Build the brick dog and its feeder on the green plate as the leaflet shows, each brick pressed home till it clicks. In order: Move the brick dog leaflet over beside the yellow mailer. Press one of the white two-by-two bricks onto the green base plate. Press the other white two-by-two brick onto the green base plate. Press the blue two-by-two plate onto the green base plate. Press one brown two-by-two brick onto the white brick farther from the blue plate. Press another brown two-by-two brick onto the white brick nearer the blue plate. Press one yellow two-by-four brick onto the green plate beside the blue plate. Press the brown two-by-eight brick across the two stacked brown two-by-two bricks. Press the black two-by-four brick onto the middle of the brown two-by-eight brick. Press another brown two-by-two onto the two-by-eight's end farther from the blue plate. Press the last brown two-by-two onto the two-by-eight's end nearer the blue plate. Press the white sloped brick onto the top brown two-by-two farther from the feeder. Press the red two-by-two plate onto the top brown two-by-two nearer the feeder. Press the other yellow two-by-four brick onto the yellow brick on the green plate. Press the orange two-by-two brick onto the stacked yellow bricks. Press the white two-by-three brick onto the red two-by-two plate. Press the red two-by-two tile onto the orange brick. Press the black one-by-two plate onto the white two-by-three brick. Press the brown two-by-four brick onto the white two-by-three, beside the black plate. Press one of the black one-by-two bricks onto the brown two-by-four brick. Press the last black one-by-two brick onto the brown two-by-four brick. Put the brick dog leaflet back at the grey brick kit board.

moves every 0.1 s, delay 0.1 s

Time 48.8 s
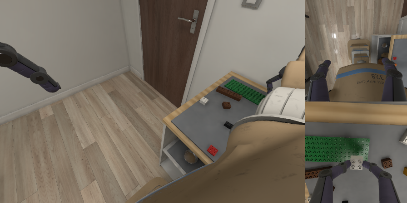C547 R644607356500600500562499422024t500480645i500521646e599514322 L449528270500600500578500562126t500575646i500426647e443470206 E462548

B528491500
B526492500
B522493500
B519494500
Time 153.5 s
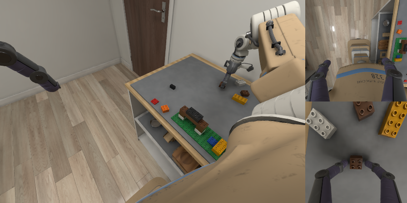C548 R602620391499600500448500415038t500473646i500527647e577530340 L449528269500600500578500562126t500575646i500426647e443470208 E462548

Rt500505500i500494500
Rt500505500i500494500
Rt500505500i500494500
Rt500509497i500486495
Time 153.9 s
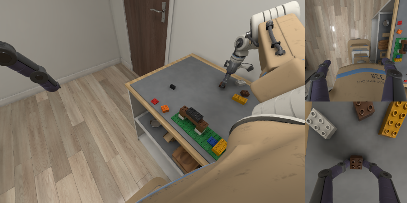C548 R602620391499600500448500415027t500478647i500522647e577530340 L449528269500600500578500562126t500575646i500426647e443470208 E462548

Rt500522490i500468484
Rt500533482i500454470
R499496498t500533482i500454470
R499488498500501500500t500533482i500453470
R497478497
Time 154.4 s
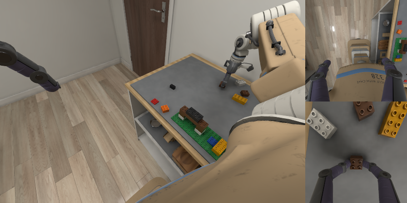C548 R602619391499600500447500415024t500480645i500521646e577529340 L449528269500600500578500562126t500575646i500426647e443470208 E462548

R493466494500503499500
R484460490500504499500
R470463483500505500500
R458472476500506500500
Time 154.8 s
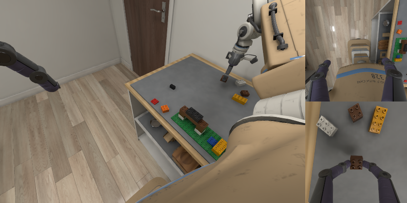C548 R597606389500600501443500418024t500480645i500521646e572518339 L449528269500600500578500562126t500575646i500426647e443470208 E462548

R452484472499506500500
R449493470499506500500
R450498467499506500500
R452499464499505500500
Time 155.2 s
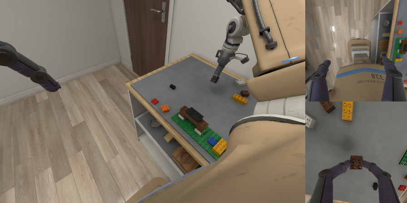C548 R577600378500600501436501423024t500480645i500521646e550504336 L449528269500600500578500562126t500575646i500426647e443470208 E462548

R454498462499505500500
R456498461499506501500
R456499459499506501500
R458499458499506500500
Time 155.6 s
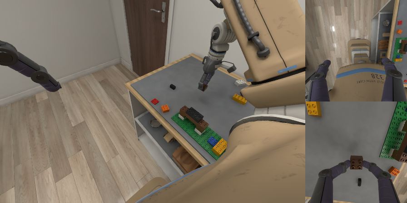C547 R555600360500600501429501429024t500480645i500521646e525497324 L450528270500600500578500562126t500575646i500426647e444470208 E462548

R459499457499505500500
R460498457499505500500e467492467
R465498462499505500500e476492469
R471499468499504501500e482494473
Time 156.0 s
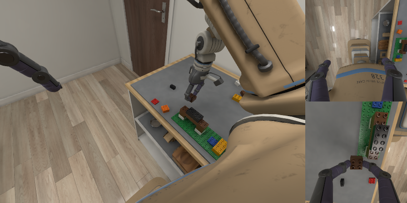C547 R541600344501600501424501434024t500480645i500521646e513495314 L450528270500600500578500562126t500575646i500426647e444470208 E462548

R481502479499503501500e488499484
R490502488e493501493
R496501495e497501499
hold
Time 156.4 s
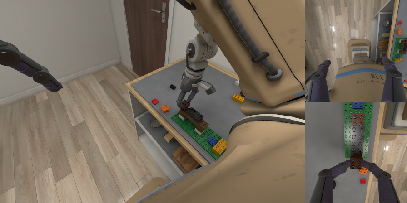C547 R533601337500600500422500437024t500480645i500521646e507493305 L450528270500600500578500562126t500575646i500426647e444470209 E462548

hold
hold
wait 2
R500498500
hold
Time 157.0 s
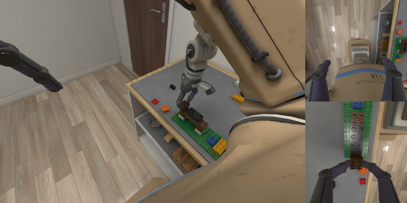C547 R533602337500600500422500437024t500480645i500521646e507493305 L450528270500600500578500562126t500575646i500426647e443470209 E462548

R500499500
hold
hold
R504499495
R507501492500501500500
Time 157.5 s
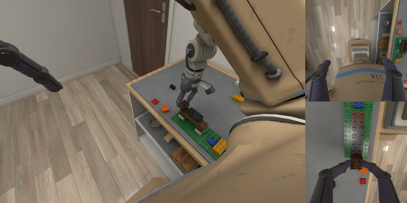C547 R533602337500600500422500437024t500480645i500521646e507494306 L450528270500600500578500562126t500575646i500426647e443470209 E462548

R505501493
hold
R500499499
R500500499
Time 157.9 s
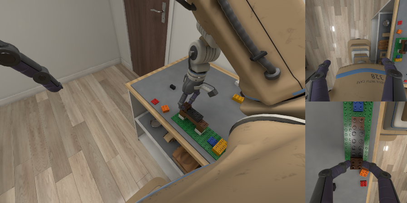C547 R535602335500600500422499438024t500480645i500521646e508494306 L450528270500600500578500562126t500575646i500426647e443470209 E462548

R500501499
R500501499
R500501499
R499501498
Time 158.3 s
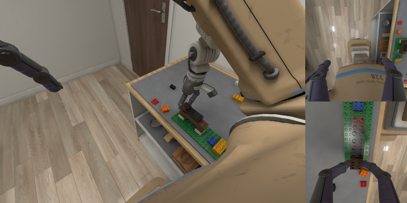C547 R535603335500600499422500438024t500480645i500521646e507494307 L450528270500600500578500562126t500575646i500426647e443470209 E462548

R499501498
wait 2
R499500498
R498499498
hold
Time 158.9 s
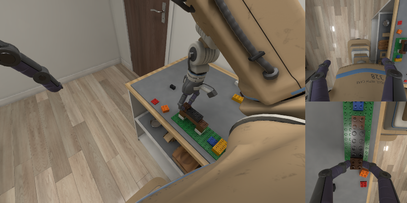C547 R535603335500600500422500438024t500480645i500521646e507494307 L450528270500600500578500562126t500575646i500426647e443470209 E462548

R499500498500500500500
R499503498
R500507498
R500509498
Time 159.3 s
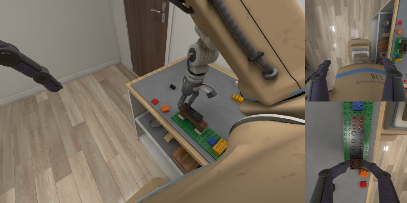C547 R535604335500600500422500438024t500480645i500521646e507495307 L450528270500600500578500562126t500575646i500426647e443470209 E462548

R500510499
hold
hold
R500503499
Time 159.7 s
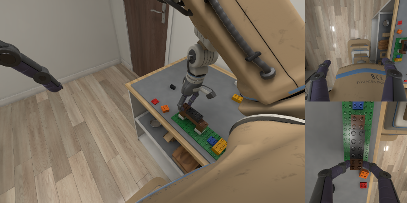C547 R535605336500600500422500438024t500480644i500520645e507496309 L450529270500600500578500562126t500575646i500426647e443470210 E462548

R500499499
R500499499
hold
hold
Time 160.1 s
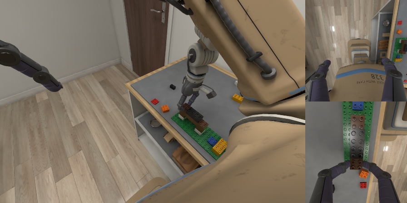C547 R535605335500600499422499438024t500480645i500520646e507496308 L450528270500600500578500562126t500575646i500426647e443470209 E462548

R500499499
Rt500526488i500463480
Rt500509497i500486496
R500498499t500499500i500501500
Rt500497500i500502500
R500496499t500496500i500504500
R500490499t500490500i500509500
R502483499500499500500t500491501i500510500
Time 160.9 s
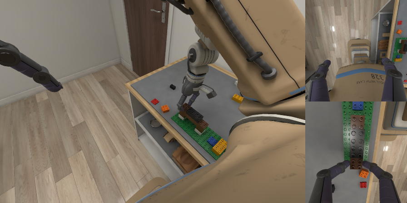C547 R535604335500600499422499438033t500475645i500524646e507494306 L450528270500600500578500562126t500575646i500426647e443470209 E462548

R514478504500496500500t500495501i500506500e515484498
R529478510500493500500
R541484516500490500500
R550490520500488500500
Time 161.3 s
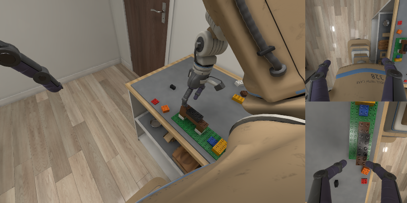C547 R543596339499600499427499432047t500468646i500532646e516488310 L450528270500600500578500562126t500575646i500426647e443470209 E462548

R552494521500487500500
R553496520501487499500t500499500e539502526
R553496520501488499500
R552496520501488499500
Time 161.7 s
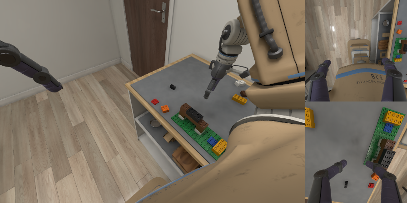C548 R563594347499600499439499421047t500468646i500532646e529488319 L450528270500600500578500562126t500575646i500426647e443470208 E462548

R552498520501487499500
R552499520501488499500
R553500521501488499500
R553502521501487500500
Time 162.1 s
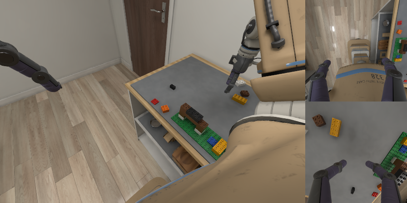C547 R588593358499600499456499410047t500468646i500532646e552494329 L450528270500600500578500562126t500575646i500426647e443470208 E462548

R551504520501487500500
R551506520501488499500
R550512520501488499500
R547517519502488500500
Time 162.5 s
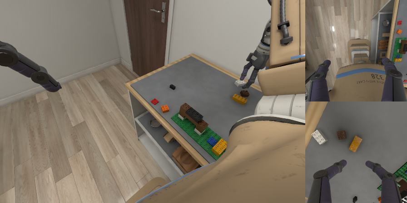C548 R608596366499600499472499404048t500468646i500532646e567501333 L449528270500600500578500562126t500575646i500426647e443470208 E462548

R539524516502489500500
R528528512502491499500
R514524507502493499500
R503515502
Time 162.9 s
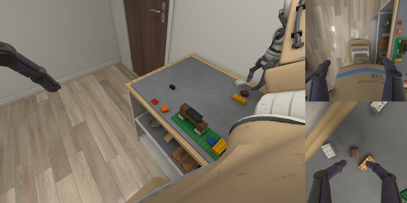C548 R625606373499600499488499401048t500468646i500532646e586516333 L449528270500600500578500562126t500575646i500426647e442470208 E462548

R499507499501499500500
hold
R500499499
hold
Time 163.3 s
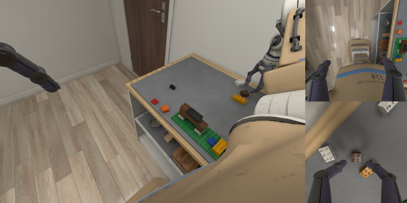C548 R626611374499600500492500400048t500468646i500532646e588520333 L449528270500600500578500562126t500575646i500426647e442470208 E462548

hold
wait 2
R499498498
R498498498
hold
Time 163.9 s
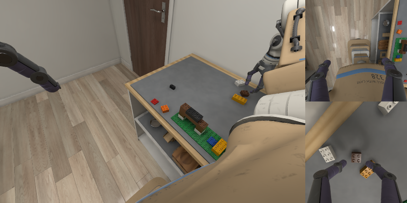C548 R626611374499600500491500400048t500468646i500532646e588520333 L449528270500600500578500562126t500575646i500426647e442470208 E462548

hold
hold
R500502498
R500507497500501500500
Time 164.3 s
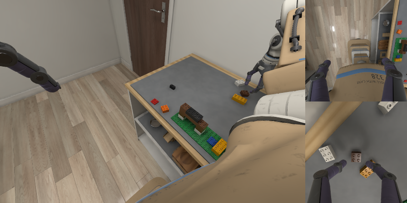C548 R626611374499600500491500400048t500468646i500532646e588520333 L449528270500600500578500562126t500575646i500426647e442470208 E462548

R500513498
R500517498
R500515498
R499509498
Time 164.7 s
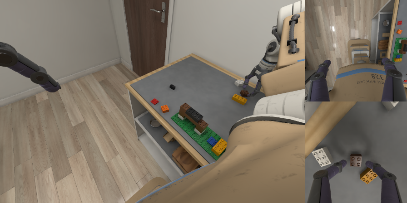C548 R626618373499600500491500400048t500468646i500532646e588524334 L449528270500600500578500562126t500575646i500426647e442470208 E462548

R499503499
hold
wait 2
Rt500505500i500495500
hold
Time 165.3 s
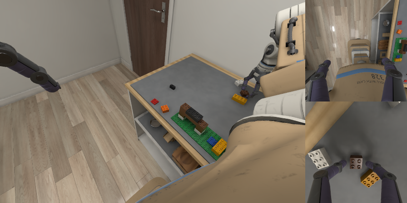C548 R626620374499600500490500400046t500468646i500531646e589526334 L449528270500600500578500562126t500575646i500426647e442470208 E462548

Rt500505500
Rt500505500i500495500
Rt500505500i500495500
Rt500505500
Rt500505500i500495500
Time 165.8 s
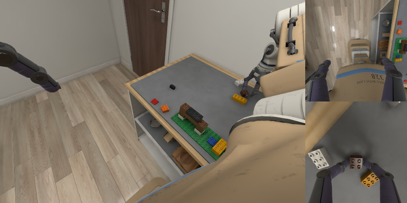C548 R626620374499600500491500400033t500475646i500525646e589526334 L449528270500600500578500562126t500575646i500426647e442470208 E462548

Rt500505500i500495500
Rt500506498i500490497
Rt500519492i500472488
Rt500531483i500457474
Rt500533482i500454471
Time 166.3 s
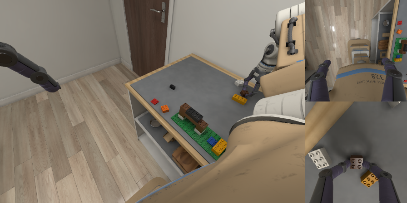C548 R626620374499600500491500400026t500480646i500522646e589526334 L449528270500600500578500562126t500575646i500426647e442470208 E462548

R500494498500501499500t500533482i500453471
R499486498500502499500t500532483
R492478495500505500500
R482472488500510500500
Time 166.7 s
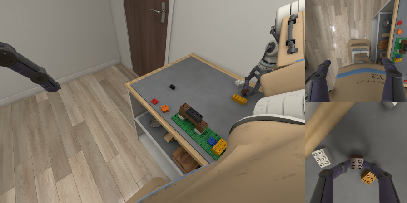C548 R625616373500600500488500401024t500481645i500522646e588524334 L449528270500600500578500562126t500575646i500426647e442470208 E462548

R470472482500515500500
R459478476500517500500e460463501
R453487472499519500500
R450493470499519501500
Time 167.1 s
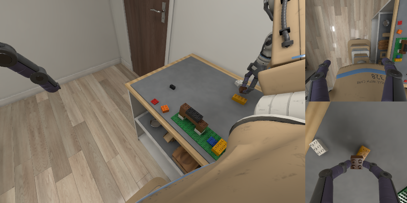C547 R609607364501600501463501407024t500481645i500522646e569505335 L449528270500600500578500562126t500575646i500426647e442470208 E462548

R452497472499518501500
R457499475499516501500
R466501480499513500500
R477501486499509500500
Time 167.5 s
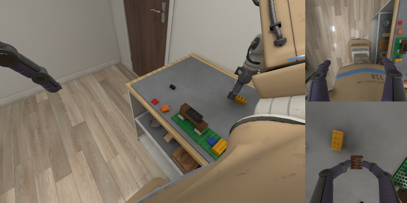C547 R593606355500600501444501417024t500481645i500522646e556499333 L449528270500600500578500562126t500575646i500426647e443470208 E462548

R487500492
R495499496500502501500
hold
hold
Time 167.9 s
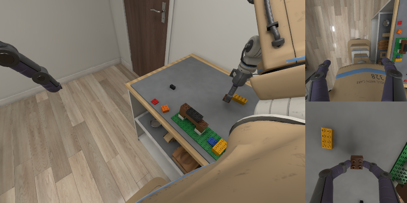C547 R588607352500600500438500421024t500481645i500522646e551498332 L450528270500600500578500562126t500575646i500426647e443470208 E462548

R499498499
B499504500
B496515500
B491529500
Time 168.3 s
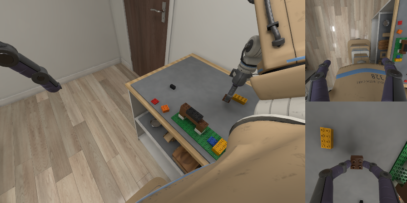C548 R587607352500600500438500421024t500481645i500522646e551498332 L449528269500600499578500562126t500575646i500426647e443470208 E462548

B487542501
B484550501
B484551501
B486548501
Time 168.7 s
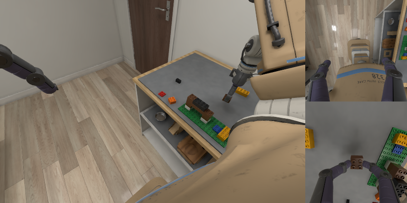C547 R587606352500600500438500421024t500481645i500522646e552497335 L449528269500600500578500562126t500575646i500426647e444469210 E462548

B489538501
B493523500
B497510500
hold
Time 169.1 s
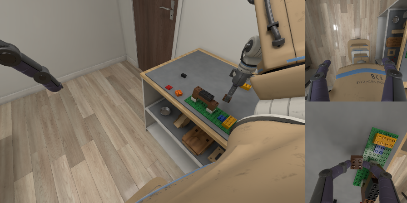C547 R588607353500600500438500421024t500481645i500522646e553498334 L450529270500600500578500562126t500575646i500426647e444470210 E462548

hold
hold
hold
hold
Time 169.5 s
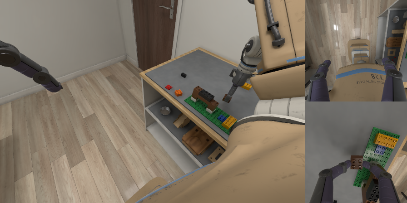C548 R588607352500600500438500421024t500481645i500522646e551498332 L449528270500600500578500562126t500575646i500426647e443470208 E462548

hold
hold
hold
hold
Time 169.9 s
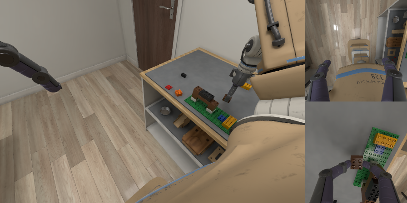C548 R588607352500600500438500421024t500481645i500522646e551498332 L449528270500600500578500562126t500575646i500426647e443470208 E462548

R498492497500502500500
R495485496500505500500
R485483491500508500500
R474485484500511501500
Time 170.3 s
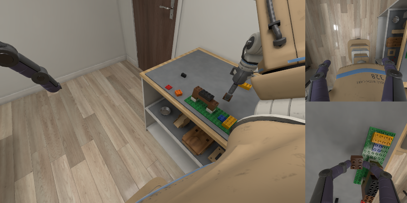C548 R585603351500600500433500426024t500481645i500522646e548494329 L449528270500600500578500562126t500575646i500426647e443470208 E462548

R469490481500512501500
R470496482500511500500
R478500487500507500500
R487502492500504501500
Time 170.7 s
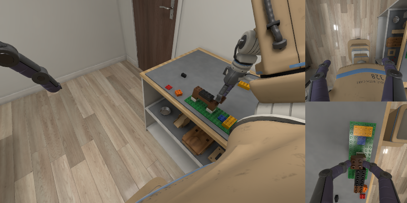C547 R574601344500600501423500436024t500481645i500522646e540491325 L450528270500600500578500562126t500575646i500426647e443470209 E462548

R495502496
R499500498
hold
hold
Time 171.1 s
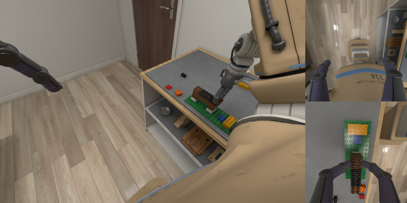C547 R572602343499600501422499438024t500481645i500522646e538491325 L450528270500600500578500562126t500575646i500426647e443470208 E462548

R497498502
R495499505
R496500503
R498500500
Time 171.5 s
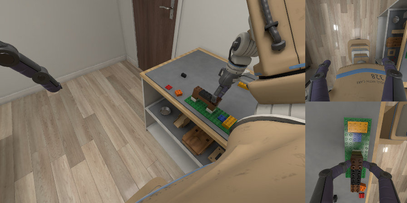C547 R570602345499600500422499438024t500481645i500522646e537491325 L450528270500600500578500562126t500575646i500426647e443470208 E462548

hold
R500500499
R500501499
R500501498
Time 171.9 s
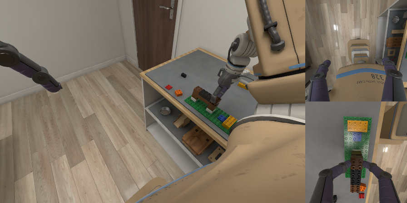C547 R570603345499600500422499438024t500481645i500522646e537491325 L450528270500600500578500562126t500575646i500426647e443470208 E462548

R500501498
R500501499
R500500499
hold
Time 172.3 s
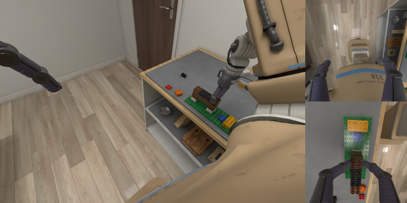C547 R570603345499600501422499438024t500481645i500522646e537492326 L450528270500600500578500562126t500575646i500426647e443470208 E462548

hold
R500503498
R500506498
R500509499e505505506
R500509499e505506506
